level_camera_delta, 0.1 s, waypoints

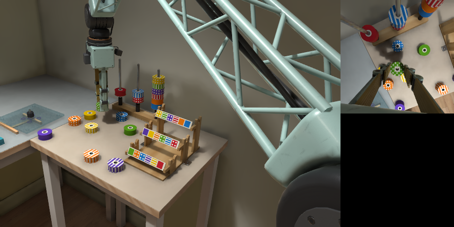R -245 501 1073, 0 100 1, 42 1 -91, 49. Base. Camera 596, 3 44 90, 100 -7 0

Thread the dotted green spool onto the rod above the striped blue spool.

R531408510499487499496 B500500500
